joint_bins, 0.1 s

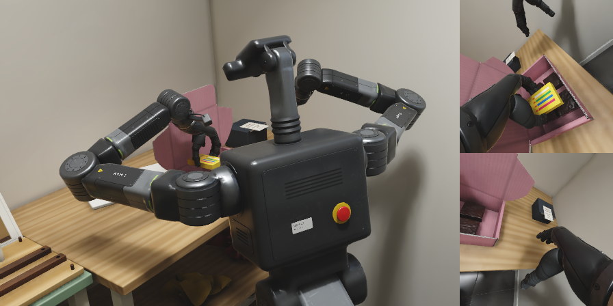R joints 101 61 -61 127 -105 98 -119, 448 -231 144, 0 0 -100, 100 0 0, 96, tips 15 -12 123, 21 106 124, 4 106 125, -13 107 122, -28 104 102. L joints 98 39 -66 115 86 -75 11, 453 48 117, 8 3 -100, -44 90 0, 51, tips 15 -13 124, 23 -79 125, 6 -79 125, -10 -41 58, -21 -41 52. Torso joints 180. Base. Camera -907 560 701, 85 -37 -37, -42 -90 -8

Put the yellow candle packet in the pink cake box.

128 128 128 128 128 128 128 255 128 128 128 128 128 128 128 128 128 128 128 128 128 128 128 127 130 123 129 125 133 128 97 128 128 128 128 128 128 128 128 128 128 128 128 128 128 128 128 128 128 128
